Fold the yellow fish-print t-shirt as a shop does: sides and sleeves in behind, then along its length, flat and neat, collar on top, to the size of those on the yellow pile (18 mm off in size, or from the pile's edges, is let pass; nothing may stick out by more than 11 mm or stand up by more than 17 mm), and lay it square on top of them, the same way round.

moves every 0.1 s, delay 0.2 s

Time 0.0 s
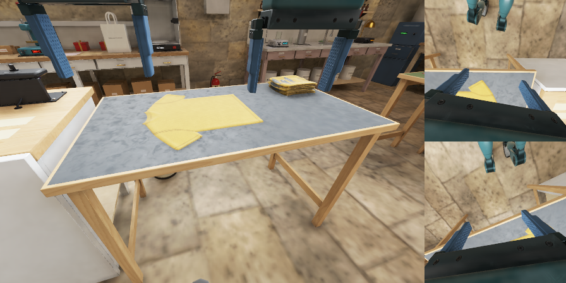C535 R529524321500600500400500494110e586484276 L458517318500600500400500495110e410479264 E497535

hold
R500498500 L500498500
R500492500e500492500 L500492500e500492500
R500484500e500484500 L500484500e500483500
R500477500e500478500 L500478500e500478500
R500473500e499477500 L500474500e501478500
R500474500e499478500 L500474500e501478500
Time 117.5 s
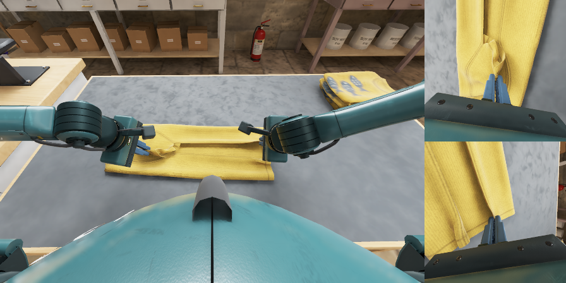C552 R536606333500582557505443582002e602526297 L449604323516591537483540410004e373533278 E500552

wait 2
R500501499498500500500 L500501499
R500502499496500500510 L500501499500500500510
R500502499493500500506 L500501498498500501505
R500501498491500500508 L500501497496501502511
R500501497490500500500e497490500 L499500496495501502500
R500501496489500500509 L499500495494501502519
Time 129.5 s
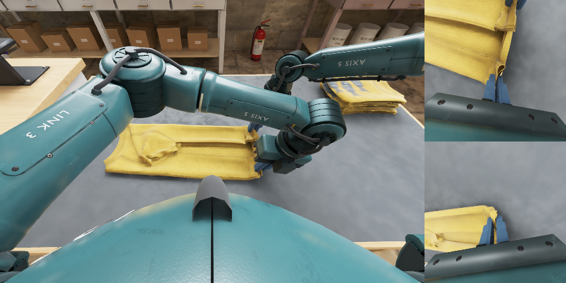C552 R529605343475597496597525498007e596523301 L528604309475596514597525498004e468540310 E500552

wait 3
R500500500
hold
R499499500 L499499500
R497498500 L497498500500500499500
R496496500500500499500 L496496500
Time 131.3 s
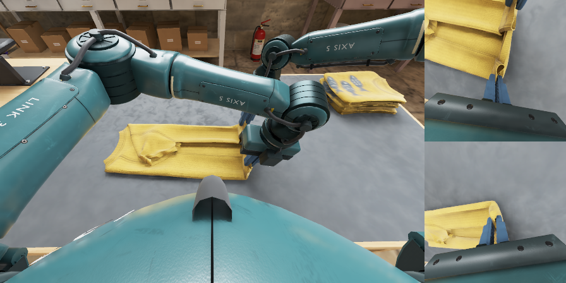C552 R521597344479598496598521498007e589519304 L519597310479597514598521498004e457535313 E500552

R486487501 L486487501500500498500
R485487501500500498500 L485487501
R485487500 L485487501499500498500
R484486500500500498500 L485487501
R485486501e483489502 L485486501500501498500
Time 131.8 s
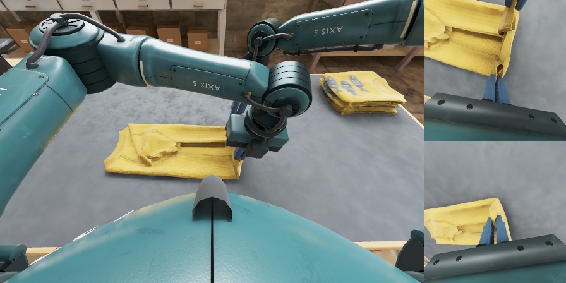C552 R514591344482598496598518498007e582515306 L512590310482597514598519498004e448531315 E500552

R484485501500500498500e484489501 L484485501500501498500
R484484501500501498500 L484485501500500498500
R483483501500501498500 L484483501500500498500
R483481501500500498500 L483481501500500498500
R483480500500500498500 L483480501500500498500
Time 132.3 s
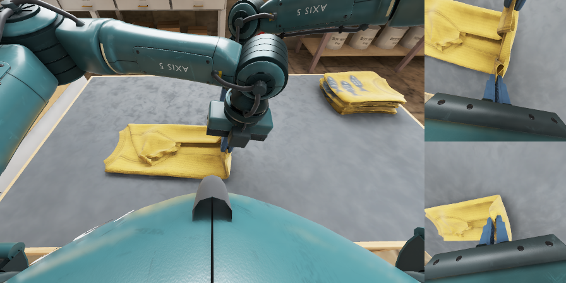C552 R506583345485599496599515497007e574510307 L504583311486598514599515497004e438528315 E500552

R482480501500500498500 L483480502500500498500e478486495
R482480501500500498500 L482480502500501498500e477479492
R482482501500501497500 L481481501500501498500e477481491
R481484501500501497500 L481483501500500498500e477490492
R481486501500500497500 L481486502500500497500
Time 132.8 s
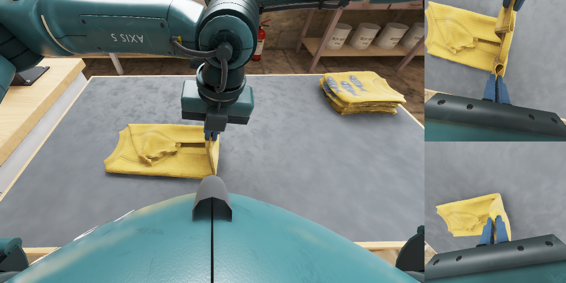C552 R496573345489599497599511497007e564506308 L495572311490598514599511497003e426521312 E500552

R481490501500500497500 L481491502499500497500
R481495501500501497500 L481494501499500497500
R481499501500501497500 L481498501500501497500
R480501501500500497500 L481501502500501497500
R481503501500500497500 L481504502500500497500
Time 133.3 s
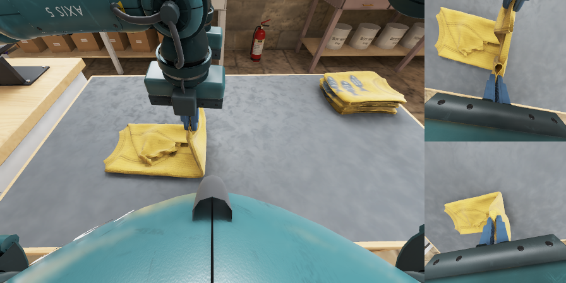C552 R486566346495600497600505496006e551504308 L485566312495599514600506496003e413519308 E500552

R482505501500500496500 L481505502500500497500
R485506501500500496500 L484505502500500497500
R486507501500500497500 L486506501500500497500
R488506501500501498500 L488506501500500497500
R490506500500500498500 L489505501500500497500
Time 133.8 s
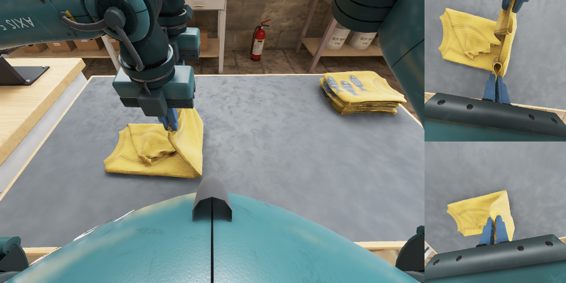C552 R477568347501600496600499495006e538508307 L475567313501599514600500495003e400523303 E500552

R492505500500500498500 L492504501
R495504501 L494504500500500499500
R497502501
hold
hold
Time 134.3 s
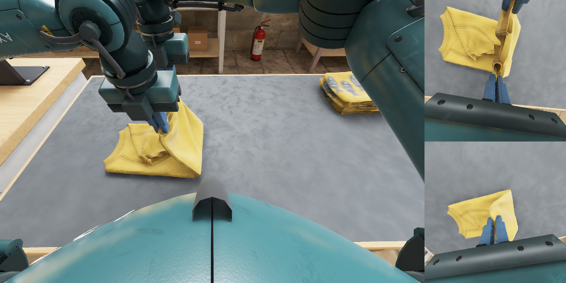C552 R472570347505600496600495495006e530511307 L470570313505599514600496495003e393526299 E500552

hold
R500500500500500499500
hold
R502500500 L501500501
R505500501 L503500501500501500500 B499501502
R508499502500501500500 L507500501 B499503505
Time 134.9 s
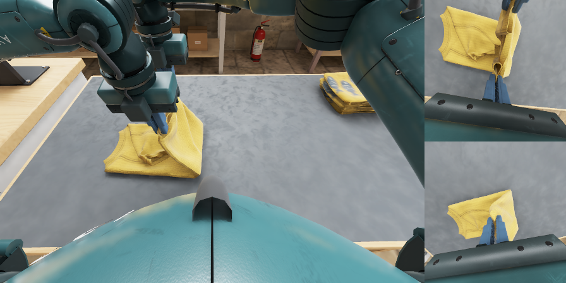C552 R471571347505600496600494495006e529511306 L470570313505599514600496495003e393526299 E500552

R511499502500502500500 L509500501500502500500 B499505507
R514500502500502500500 L512500502500502499500 B500507509
R518500503500503500500 L516500503500502499500 B500508512
R521500503500503500500 L519500503500503500500 B499509514
R525500503500503500500 L521500503500504500500 B499511516
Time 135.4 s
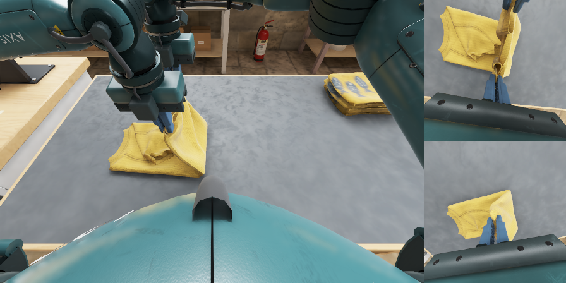C552 R476570348505600496600495493006e534510307 L473570314505599513600496493003e396526301 E500552

R528500502500503500500 L523500503501504500500 B499512518
R530500503500504500500 L525500503501504499500 B499513520
R532500503500504499500e527490498 L527500502500504499500 B499514520
R534499502500505499500 L529500502500504500500 B499515521
R535499501500505500500 L530501502500504500500 B498516523
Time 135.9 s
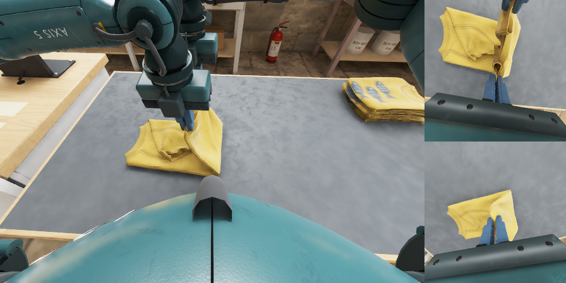C552 R490571349504600496599495487006e547507308 L485570315506599514599496487003e407525307 E500552

R537500501500505500500 L531500501500505499500 B498516524
R538500500500504500500 L532500500500505499500 B498516524
R538500500500505499500 L532500500500505500500 B499516524
R538500499500505499500 L532500500500505500500 B499516524
R537499498500505500500 L531499500500505499500 B499516524
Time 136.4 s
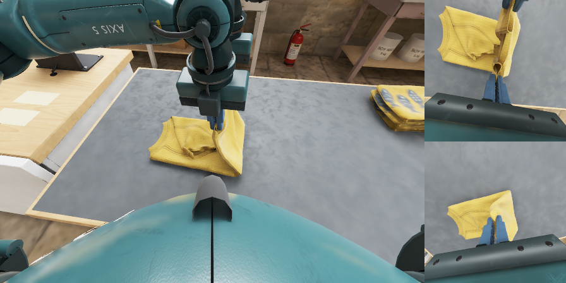C552 R509571349504600496598495478006e564503306 L501570316507599513598496479003e422525312 E500552

R537500498500505500500 L531500499500505499500 B498516524
R535500497500504500500 L530500498500505500500 B498516523
R533500496499504499500e523497488 L529500497501504500500 B499515522
R531499496499504499500e521496488 L527500497501504499500 B499514520
R529499497500504500500 L525500498500504499500 B499513519
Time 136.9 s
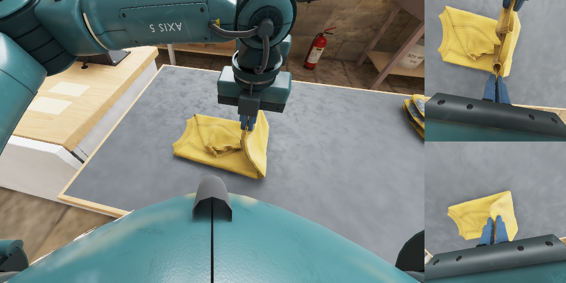C552 R528571348504600496595495470006e580502301 L517571316508599512595496470003e438524314 E500552

R527500496500503500500 L522499498500503500500 B499511517
R524500496500503499500 L520500497500503500500 B499510516
R521500497500503499500 L517500497500503500500 B499509514
R517500497500502500500 L514500498 B499508511
R514500498500502500500 L511500498500502499500 B500506509
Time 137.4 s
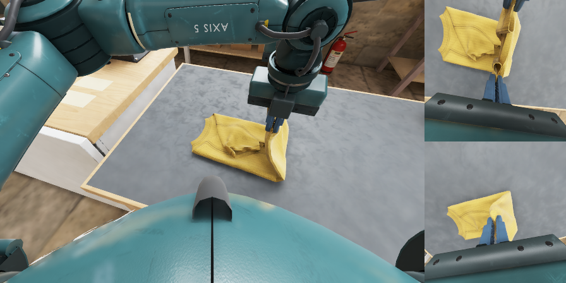C552 R543571346504600495593495464006e590501296 L530570314509599512593496464003e450524313 E500552

R511500498 L509500499 B500505507
R506500499 L506500499
R502500499 B500501501
hold
R501500500
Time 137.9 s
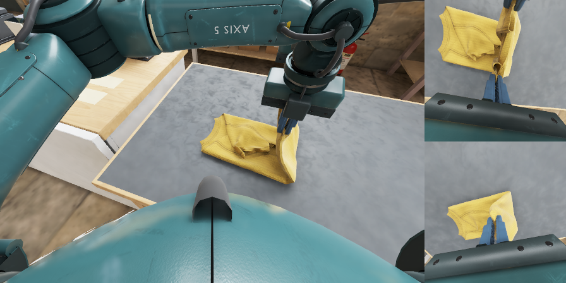C552 R549571345504600495592495461006e595502293 L536571313510599511592495461003e456524312 E500552

hold
hold
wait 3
R499497500 L499497500
R499494500 L498494500
R499491501 L499491500
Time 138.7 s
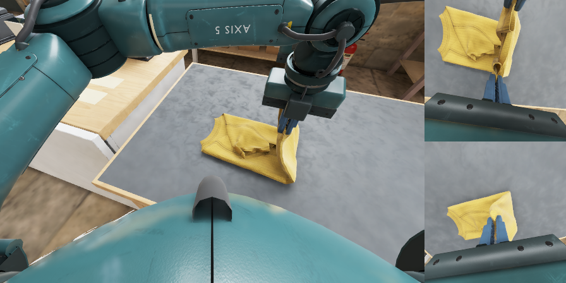C552 R549571345504600495592495461006e595502293 L536570313510599511592495461003e456524312 E500552

R499489501 L500489500
R499488500 L500487500
R500487500499500499500 L499486500500500499500
R500486500499500498500 L499486501500500498500
R499487501 L499488501499500498500
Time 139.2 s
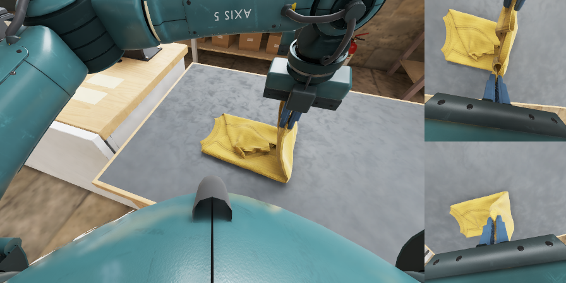C552 R549566345504600495592495461006e595500292 L535566313510599511592495461003e455521312 E500552

R498491501500500498500 L498492501499500498500
R497496501499500497500 L497496502499500498500
R493501503498500496500 L493500504499500496500
R489504505498500495500 L489503505498500495500
R486505506498500494500 L485505506498500494500
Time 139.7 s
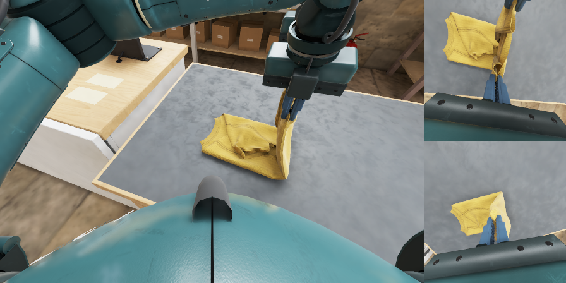C552 R548561345507600494592491461006e592498292 L534560314513599510592492461003e453520312 E500552

R484505506498500494500 L484506507498501494500
R484507505498501495500 L484507507498501495500
R485507505499501495500 L486507506498500495500
R487507505499500496500 L487507505498500496500
R488508505499500496500 L487507505498500496500
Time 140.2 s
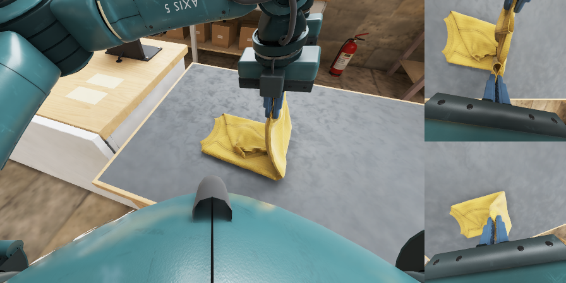C552 R541563348517598490590480461006e581498299 L527563317523597507590482461003e441525314 E500552

R488509505499500496500 L488508506499500496500
R488510505499500496500 L488509506499500496500
R489510505499500497500 L488510505499500497500
R489510504499500497500 L489510504499501497500
R489510504499500497500 L490511504499501497500
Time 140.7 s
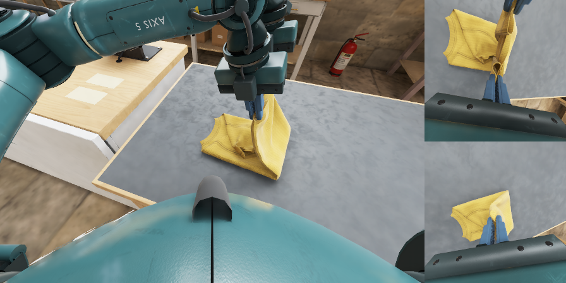C552 R535567351524596488588473461006e571501304 L520567320530595504589474461003e430531315 E500552

R490510504499500496500 L490510505499500496500
R491511504499500496500 L490511505499500496500
R491511504499500497500 L490511504499500497500
R491512503499500497500 L491511504499500497500
R491512503499501497500 L491511504499500497500
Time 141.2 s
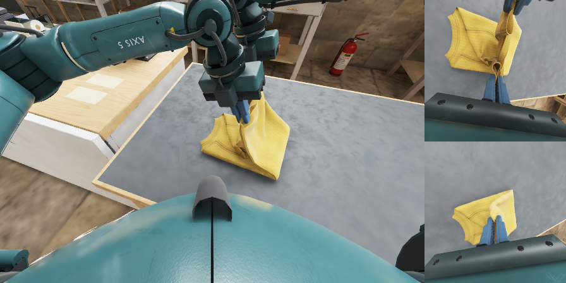C552 R529573353530594486586466462006e562505308 L515572322536593502586468461003e422537313 E500552

R491511503499501497500 L492511503499500497500
R493509503499500498500 L493510503499500498500
R495508502499500498500 L494509503499500498500
R496507501 L496507502
R497506501500500499500 L497505501499500499500
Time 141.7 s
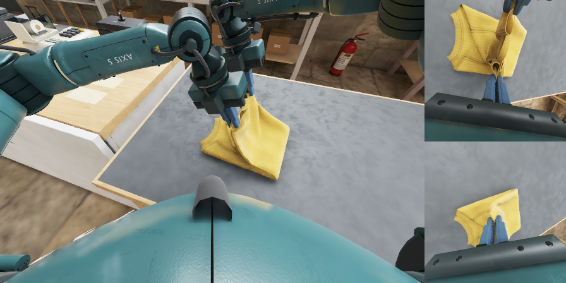C552 R525579355535592484584461462006e554511310 L511578324540591500585463462003e415542311 E500552

R498504501500500499500 L497504501499500499500
R499502501
hold
hold
hold
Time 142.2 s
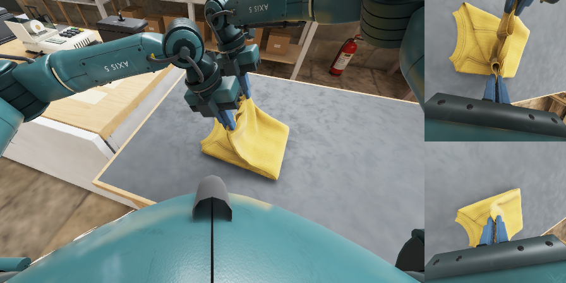C552 R523581356537591483583459462006e551513311 L509581325542591499584460462003e413544310 E500552

R499502500500500499500 L499502501
R498504501 L498504501500500499500
R496507501499500498500 L496507502500500498500
R494509502499500498500 L494510502499500497500
R493512502499500497500 L493512502499500497500
R494513502499500497500 L493512502499501497500
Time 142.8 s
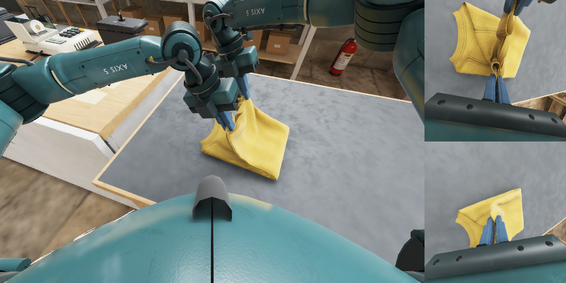C552 R523583356538591483582458462006e549514311 L508582326544590499583460462003e412546310 E500552

R494514502499500497500 L493513503499500497500
R494513503499500497500 L494514503499500497500
R494513502499500497500 L494514502499500497500
R494514501499500497500 L494513502499500497500
R494514502499500497500 L494514502499500497500
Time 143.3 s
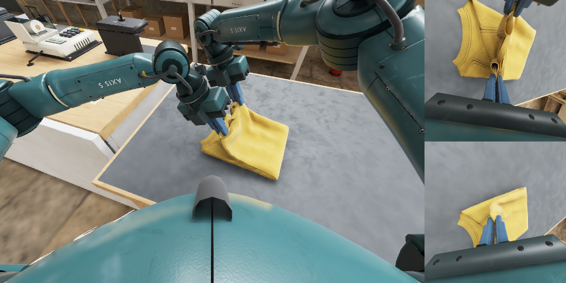C552 R519589358543588481580453463006e542522313 L505589327548587497581454463003e407551307 E500552

R495514502499500497500 L494514503499500497500
R495514502499500497500e487523499 L495514502499500497500
R495514501499500497500e486525499 L495513502499500497500
R496513501499500497500e484524496 L495513502499500497500e496504496
R496511501499500497500 L495512502499500497500e494507494
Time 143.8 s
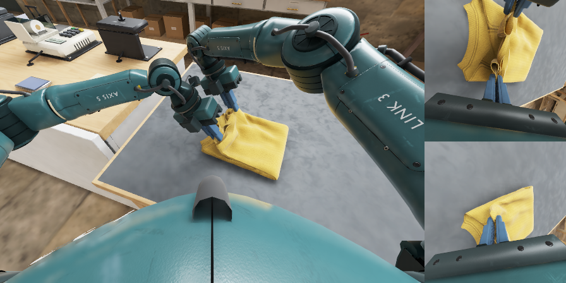C552 R516596359548585479577448464006e534531312 L502596328553585496578449464003e403556304 E500552

R497509501 L496509501
R498506500500500498500 L498506501500500499500
R500503500 L500502500500500499500
L500501500
hold
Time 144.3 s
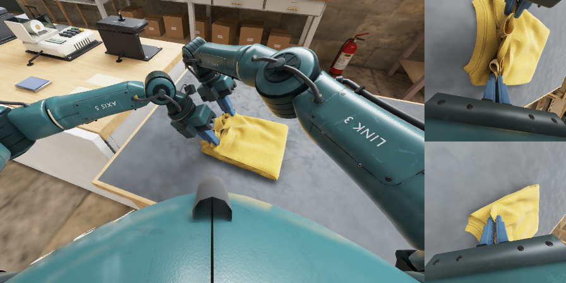C552 R515602359551583478575444464006e526541310 L500601329556582495576446464003e400560301 E500552

hold
hold
R499501501500500501500 L499501500500500501500
R498503501500500502500 L498502500500500502500
R497503501501500503500 L498501501501500503500
R498502501502500504505 L498501501502500504510
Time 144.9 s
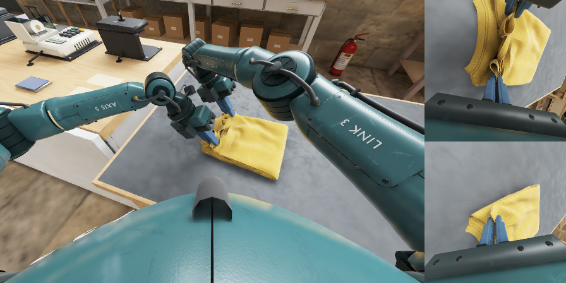C552 R514602360551583478575445464006e526542310 L499602329556583495576446464003e400560301 E500552

R498502502503500507500 L498502500502500506507
R497503502503500509510 L497503500503500508514
R496502503503500510500 L496502501504500510500
R494501503504500510511 L494501502504500511519
R493500504504500511500 L493501502504500511500
